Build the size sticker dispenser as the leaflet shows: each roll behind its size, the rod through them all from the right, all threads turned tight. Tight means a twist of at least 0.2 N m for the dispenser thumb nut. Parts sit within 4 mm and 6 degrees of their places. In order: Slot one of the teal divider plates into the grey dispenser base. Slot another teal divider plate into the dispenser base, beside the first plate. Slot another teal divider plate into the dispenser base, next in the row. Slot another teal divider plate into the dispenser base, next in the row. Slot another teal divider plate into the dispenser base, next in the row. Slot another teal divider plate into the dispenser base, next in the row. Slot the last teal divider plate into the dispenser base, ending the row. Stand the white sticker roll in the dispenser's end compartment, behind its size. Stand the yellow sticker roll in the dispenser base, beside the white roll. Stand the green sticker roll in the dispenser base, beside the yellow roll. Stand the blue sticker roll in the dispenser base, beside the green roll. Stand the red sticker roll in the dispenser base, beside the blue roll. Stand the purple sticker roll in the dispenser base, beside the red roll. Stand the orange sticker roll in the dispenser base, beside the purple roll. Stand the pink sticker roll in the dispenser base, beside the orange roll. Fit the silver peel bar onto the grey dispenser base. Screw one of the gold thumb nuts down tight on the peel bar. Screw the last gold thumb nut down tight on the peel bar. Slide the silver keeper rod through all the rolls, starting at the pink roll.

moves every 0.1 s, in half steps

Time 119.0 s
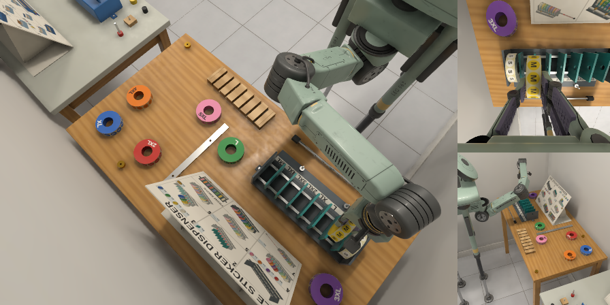C571 R571680263500600501429499570024e532640341

R520516485
R505510497
hold
hold
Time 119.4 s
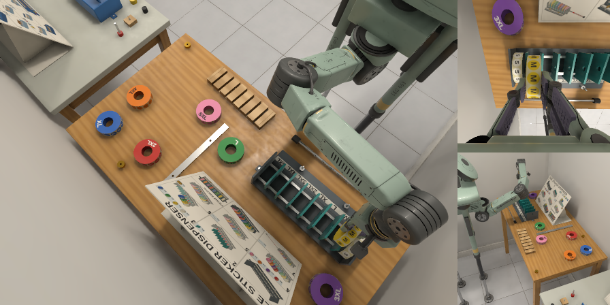C571 R574682261500600500428501569024e532641340

hold
R499510502
R499524504
R499542502
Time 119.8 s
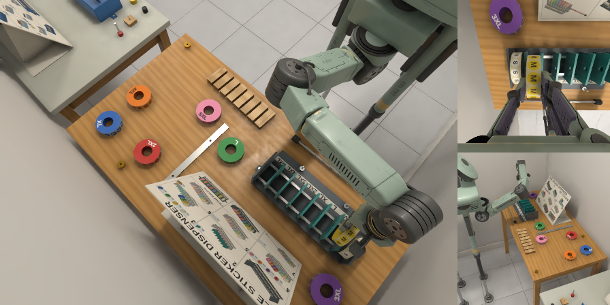C571 R574686262500600499428501569024e531642340

R500556500
R500562500
R499558502
R499538502
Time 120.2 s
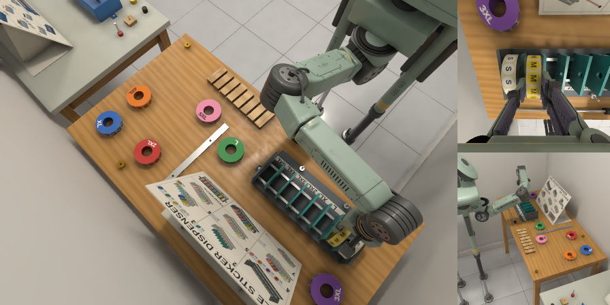C571 R574699262500600500428500569024e529647340

R500522500
R500508500
R502504501
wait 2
R500500500500500500500
